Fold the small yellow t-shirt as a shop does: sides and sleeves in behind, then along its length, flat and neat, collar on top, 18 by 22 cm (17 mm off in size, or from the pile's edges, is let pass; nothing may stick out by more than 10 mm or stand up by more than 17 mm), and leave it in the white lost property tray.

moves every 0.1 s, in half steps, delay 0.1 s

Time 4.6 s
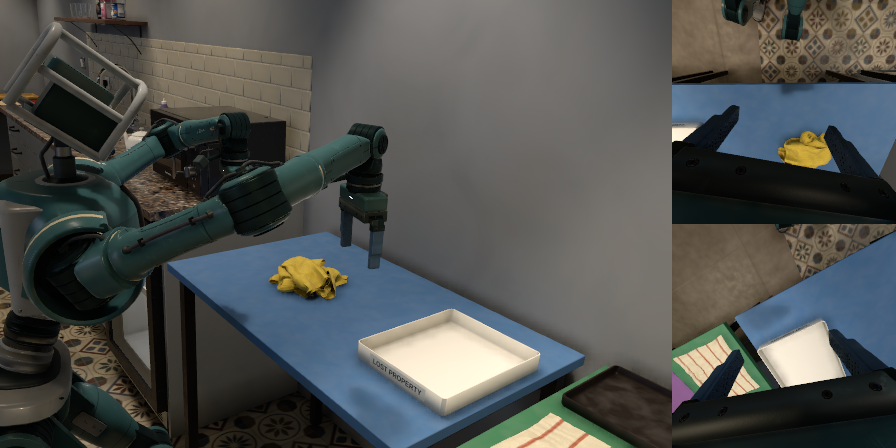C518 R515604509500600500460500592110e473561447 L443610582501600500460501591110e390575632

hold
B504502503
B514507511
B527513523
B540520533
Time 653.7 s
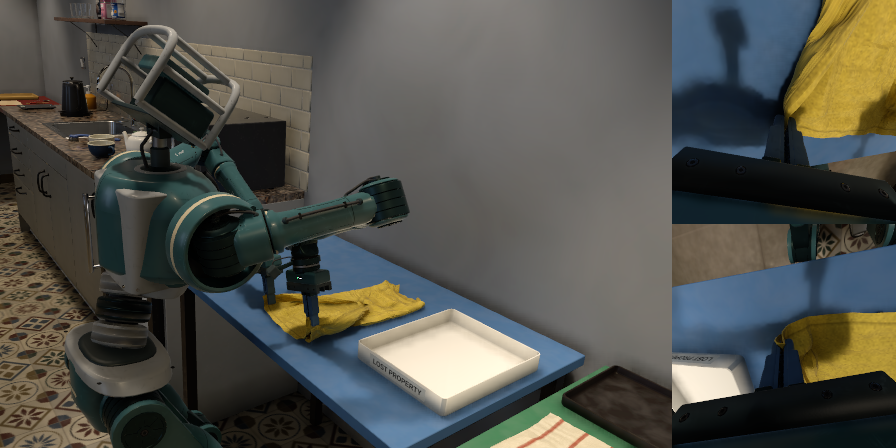C518 R494667558517596478435528571002e525578518 L465675601518596477547471416002e407585658

R483502514487508487500 L500502500487500490500e457532516
R484508515487508487500 L500502500487500490500
R484512515489506489500 L500502500489500491500
R484514515489506489500 L500500500489498491500
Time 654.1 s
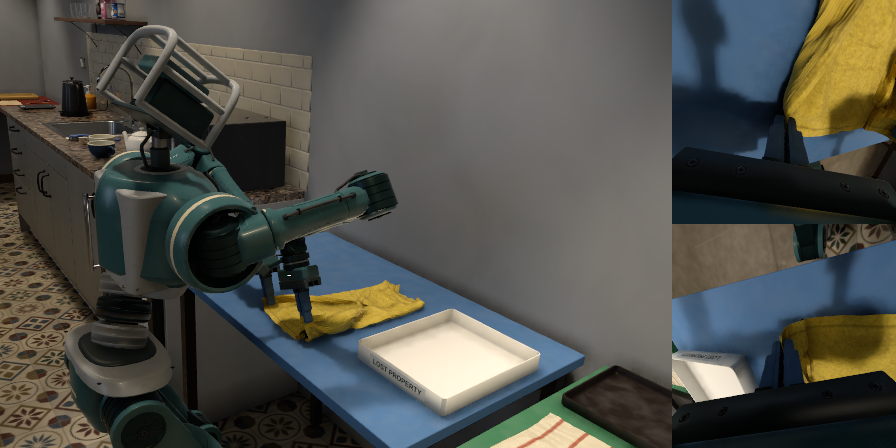C518 R490667561525592468443540571002e520579530 L465676601525591468544460420002e400591661

R484518515490506487500 L500500500489498491500
R484522515492506489500 L500500500489500491500
R487522513493504490500 L500500500490500493500
R490522513494504491500 L499500499492500494500
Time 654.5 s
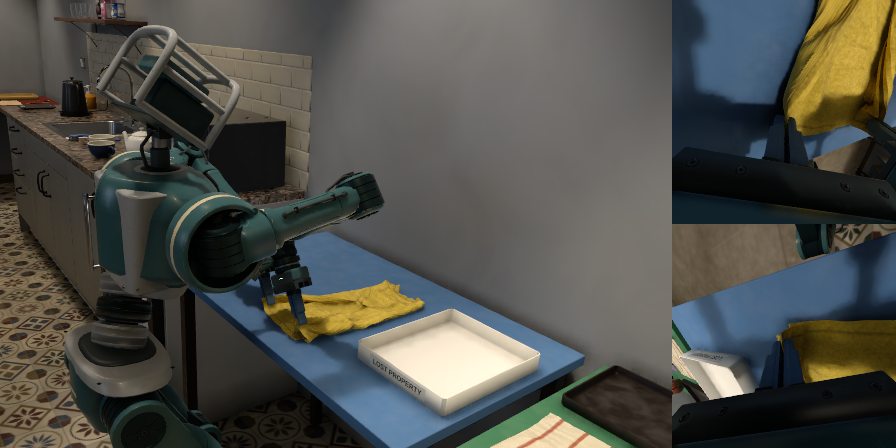C518 R486671564531587461450550570002e514583540 L465676601530587461542451424002e394593662

R493520510496504493500 L499500499493500496500
R496518507496504496500 L500500500494500497500
R499512504497502497500 L500500500497500497500
R499506501
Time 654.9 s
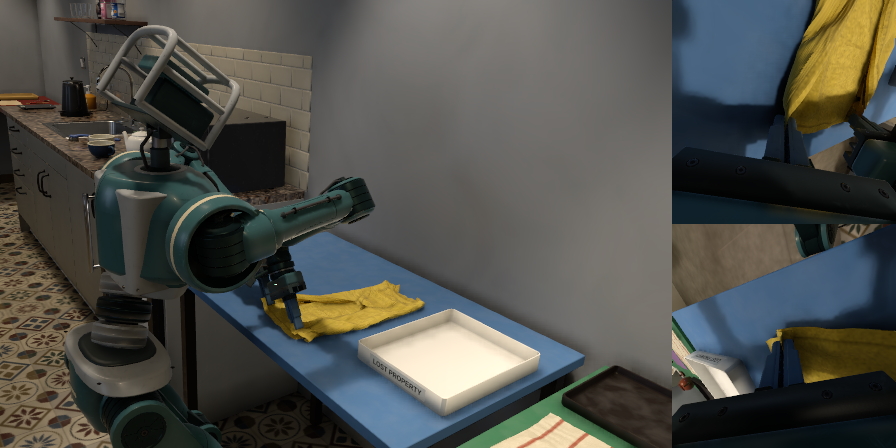C518 R485675566534583456454555570002e510587546 L465676601533584456540446426002e391595663

L499500499499500499500
R500502500
hold
hold
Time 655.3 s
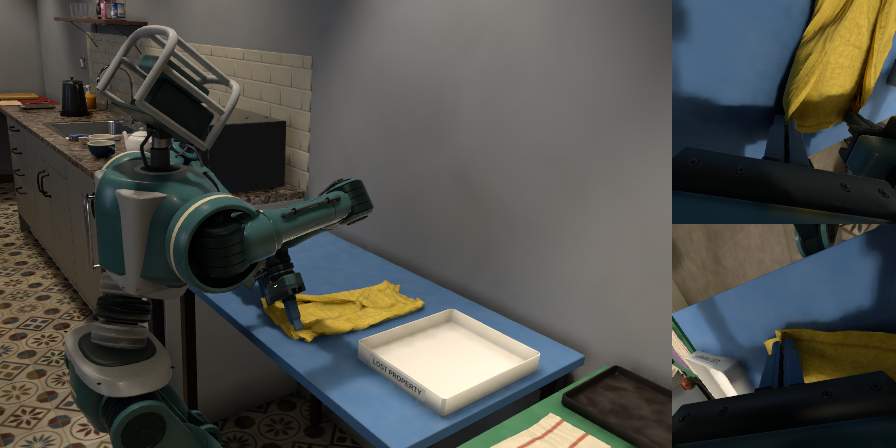C518 R485676566534583456455556570002e510588546 L465676601534583456539445427002e390596663

hold
R496500501501500501500
R491500506506500503500
R489502506508500506500
R490502504507500507510
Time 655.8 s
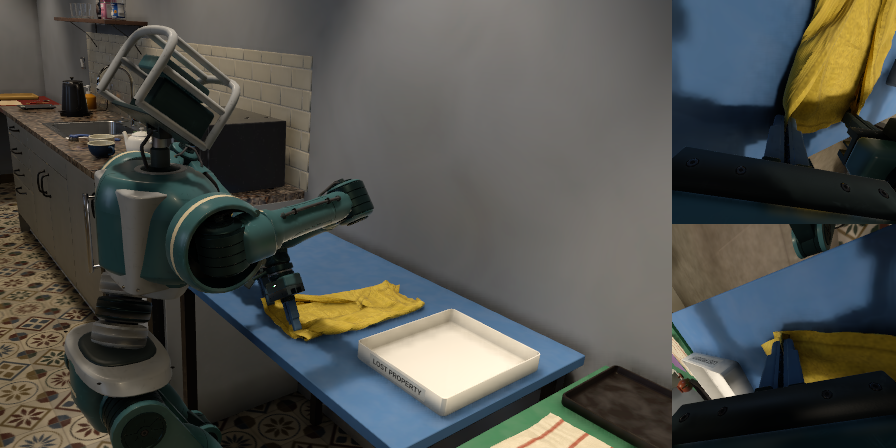C518 R483676567533585458454553571002e510588546 L465676601534583456539445427002e390596663

R496500501506500506500
R501498499506500503514
R503496497507500504500
R500496500507500507500
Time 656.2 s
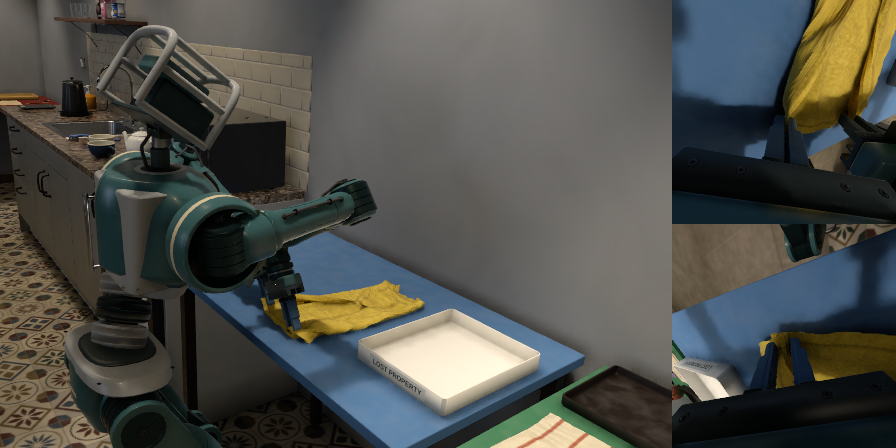C518 R483676567530587462452548573018e512587544 L465676601534583456539445427002e390596663

R493498507511500509500
R489502514515500513500
R486504517521500516500e517496475
R486504520522500517503
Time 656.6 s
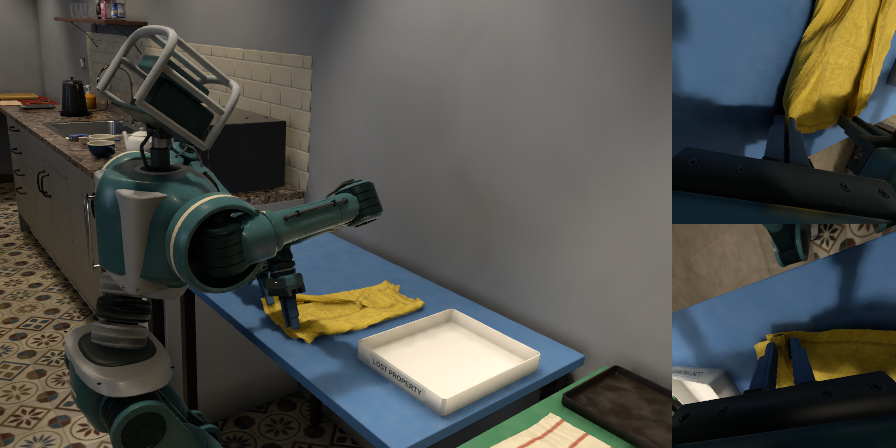C518 R481676569523593470449537577018e515587540 L465676601534583456539445427002e390596663

R486502520522500517500
R486502520522500517500
R489498514521500516500
R491492508517500514500
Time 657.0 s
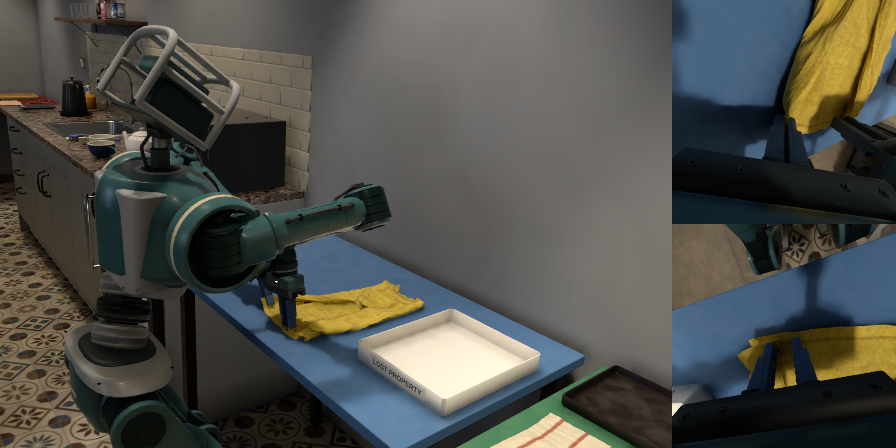C518 R478676573511598486445518582021e519587534 L465676601534583456539445427002e390596663

R497484503511498509500
R500478500506496506500
R503470497504494504500
R504462493506490506500
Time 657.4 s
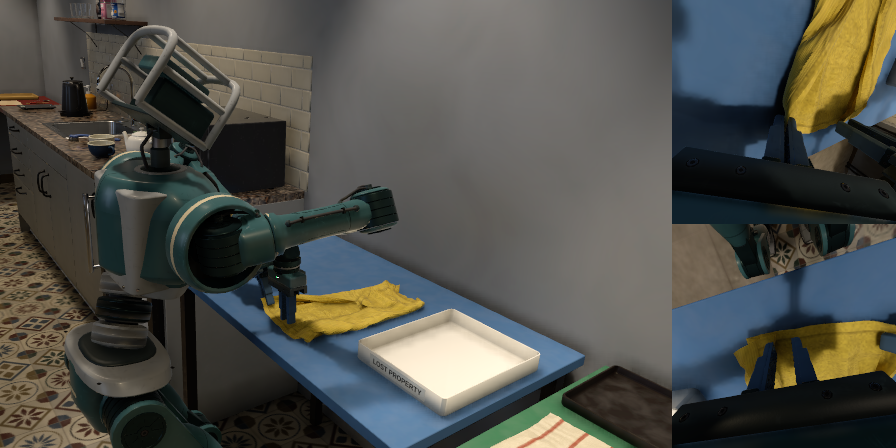C518 R478673573505600493443509582021e522586528 L465676601534583456539445427002e390596663

R511458489508484506500e513472456
R517458483510478507503
R529462475510474507500
R541466465511470506503
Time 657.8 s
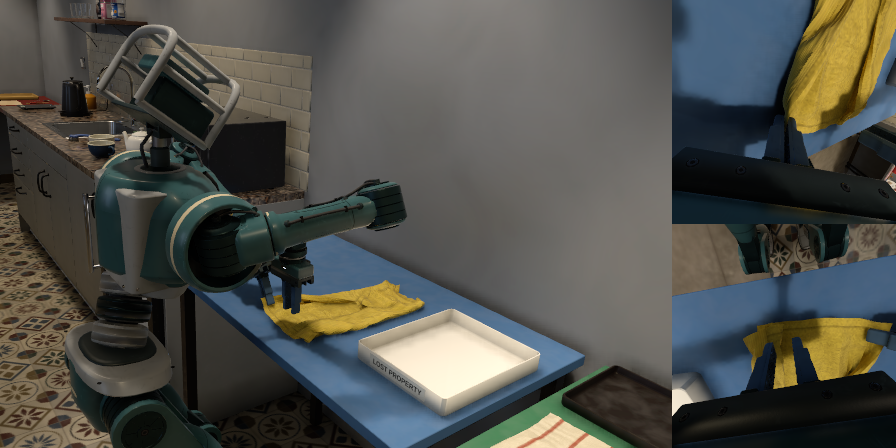C518 R481664571501600500433501574024e525581519 L465675601534583456539445427002e390595663

R554468458511468506500
R560472453513466507500
R563476453513464507500
R561482454511462506500
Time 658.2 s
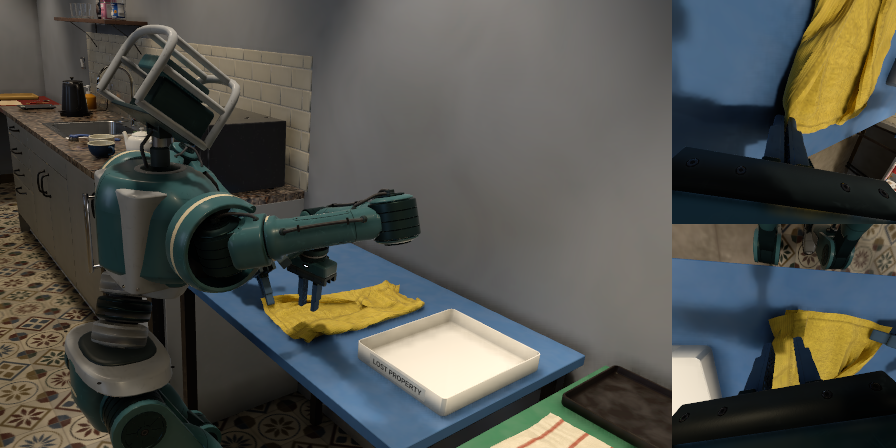C518 R492658562495600508418491556025e529580497 L465676601534583456539444427002e390595663

R558486463514462503500e487510404
R553488468516464502503
R546490472514468500500
R541492476513470502504
